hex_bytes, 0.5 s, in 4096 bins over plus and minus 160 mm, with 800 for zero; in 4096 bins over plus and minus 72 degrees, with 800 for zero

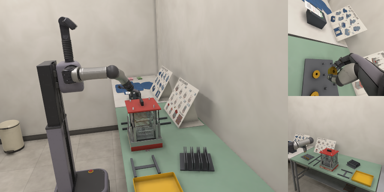R -112 607 1879, 0 100 0, 71 0 70, 20, tips 13 23 104, 18 55 106, 3 56 105, -11 49 102. Base. Camera 1503, -2 29 96, 100 6 0

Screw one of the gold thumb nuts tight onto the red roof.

2D85045657FE801791F0D800800800800800800800800800800800800800800800
